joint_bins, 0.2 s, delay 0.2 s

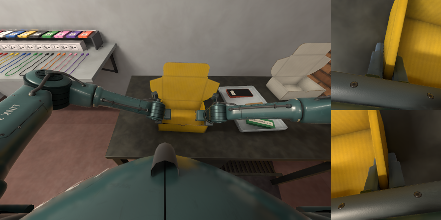R joints 78 45 -114 108 32 -58 91, 496 -199 24, 55 -3 -83, -3 -100 1, 10. L joints 81 15 -116 94 42 -62 98, 506 26 23, 54 -3 -84, -5 -100 1, 9. Torso joints 349. Base. Head 0 50. Camera 102 1 544, 65 0 -76, 0 -100 0

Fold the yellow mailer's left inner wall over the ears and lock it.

128 128 128 128 128 128 128 19 128 128 128 128 128 128 128 19 128 128 128 128 128 128
